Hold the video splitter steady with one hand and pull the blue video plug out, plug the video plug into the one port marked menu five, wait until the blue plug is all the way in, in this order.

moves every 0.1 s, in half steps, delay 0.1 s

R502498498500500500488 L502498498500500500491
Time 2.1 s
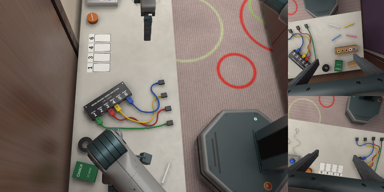C569 R505713407500600500502500400128e569676454 L481711276500600500502500400128e545654219

R496504487498502500500 L504506513501506504500
R484516469496502501472e484496485 L504518539505516509480
R472530445494504501500e473486476 L508534570508526515500
R460540429492506501485e465484466 L508546594511534520489
R453546420490508500500e462498460 L510554609513536522500
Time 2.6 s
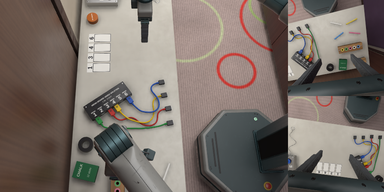C569 R501716402500600498501498400087e567676452 L482714283495600503493502400098e544655219

R452550416490508502485 L511556615513538524489
R452552416490508502500 L513558617513538524500
R452554416490508502485 L513558617513538524489
R452554418488508502500 L513560615513538522500
R452554418490506502485 L513560615513538522489
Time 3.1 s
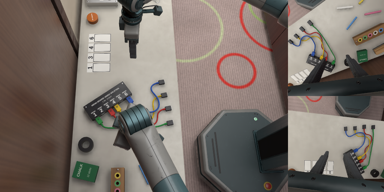C569 R491727385500600490495490401055e558678443 L483727307480597514465506407075e542664224

R452558418490506502500 L513562613513538522500
R454560418490508502485 L513562613515538524489
R455562422490508502500 L514566611515538524500
R457566425490508502485 L514570609515538524489
R460566431489508504500 L513570601513538524500
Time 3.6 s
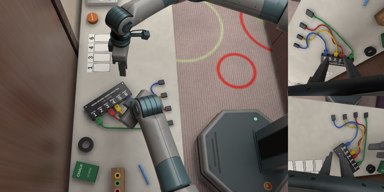C569 R481740368499598482489482402012e551685430 L485741332471591529439506421043e540675233

R465568440489508504490 L511570589513538524493
R475560454490506502500 L508564568513534522500
R484552469491506503500 L507556546511530520500
R492534483 L505540523508520513500
R499518492 L503520509505512509500
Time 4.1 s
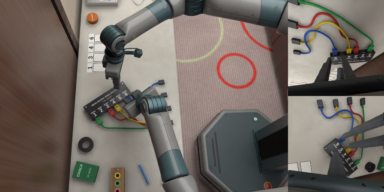C569 R474754358497597476485475404000e548693421 L487755348467583544421501439035e540688239

hold
hold
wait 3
R502496498
R505494497 L503496496
hold
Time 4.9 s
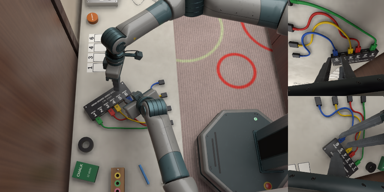C569 R474755357496597475485475404000e548695421 L487757349466582547419500442035e541691238

hold
hold
R502500500498500500500
R500504500 L502508498
R500512500 L502518500500500498496
R500518498 L504530501
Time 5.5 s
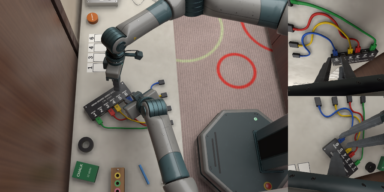C569 R474755357496597474485474405000e548695421 L487757348466582547419500442035e541691238

R502522498 L502536500
R502522500 L504534499
R502520498 L503528496
R502526498 L503516496
R503532496
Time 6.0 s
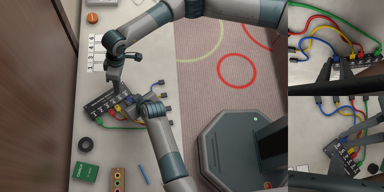C569 R474760357496596474485474405000e549697421 L487764349467582547419501442031e541695239

R503528496
R503530496
L498502500
hold
hold
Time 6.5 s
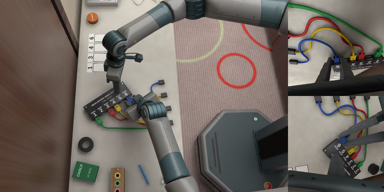C569 R474761357495596474485474405000e548697420 L488765349467582547419500442031e542696239

L500498500500500500469
hold
hold
hold
hold
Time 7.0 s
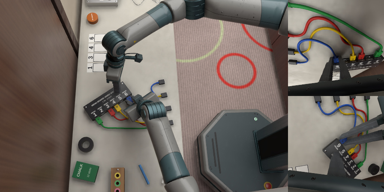C569 R474761357496597474485474405000e548697420 L487765348467582547419500441019e542696240

L500498500
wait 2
R500538498 L503498496
R498546498 L507496493
R498548500 L510496487
L513494482
L517496478
R498548502502502500500 L517496478
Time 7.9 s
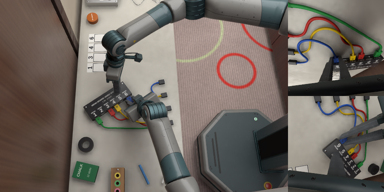C569 R474761357496596474485473405000e548697420 L487765348466581547419500441019e542696239

R498548500 L515498482
R499548496
R499548496500500500500 L496506497
hold
R501548496
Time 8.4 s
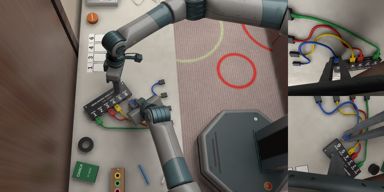C569 R474761357496597474485474405000e548697419 L490764345467582547419500442019e542696236

hold
hold
hold
hold
L496502499
L494504499
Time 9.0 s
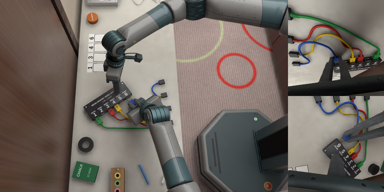C569 R474761357496596474485474405000e548697419 L490764345467582547419500442019e542696236

hold
hold
hold
R501548494 L489502492
R501548492 L478504485
L467504479
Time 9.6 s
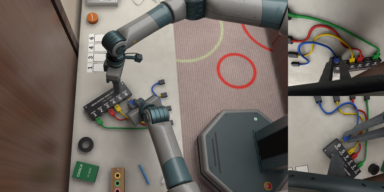C569 R474761357496597474485474405000e548697419 L489765345467582547419500442019e542696236

L465502479
L468502485
L477500492
L486502498
hold
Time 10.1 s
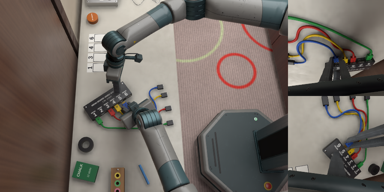C569 R474761357496597474485474405000e548697419 L483765342467582547419500442019e542695235

hold
hold
L496502499
hold
hold
L496502499
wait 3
L496502501502500502500
L493502505
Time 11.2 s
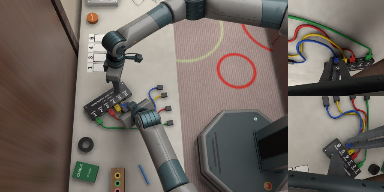C569 R474761357496597475485474405000e548697419 L483765342467582547419500442019e542695235

R503550490 L491502509
L490502511
hold
hold
hold
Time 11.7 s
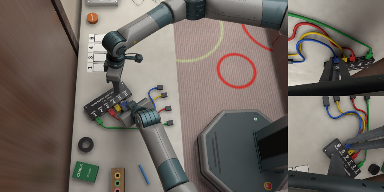C569 R474761357495597475485474405000e548697419 L482765343466581547419500442019e542695237

R504550488 L488504510
R506550487 L485506516
L483506522
L480508523
hold
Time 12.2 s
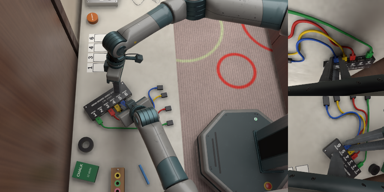C569 R474761357495597475485475404000e548697419 L481765344466582547419500442019e542695238

hold
R504550488 L493504507
R501548492 L500502498
L501500496
L501500496
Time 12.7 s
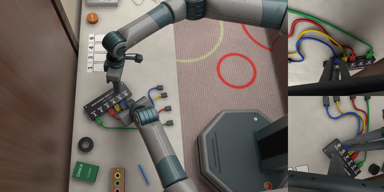C569 R474761357496597475485475405000e548697419 L481765344466582547419500442019e542695239

R501548494
L500500498
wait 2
L500502500
L500502502500500500514
L500502502500500500505
L494500497
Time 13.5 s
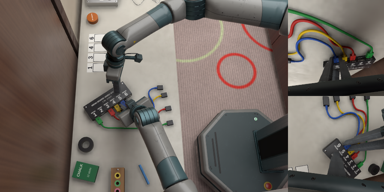C569 R474761357496597474485474405000e548697419 L482765345466581548419500442029e542695238

R501542494 L494492497
R501534494 L498482498
R503522496 L501466494
R503510496 L503448490
R502494498 L504420486
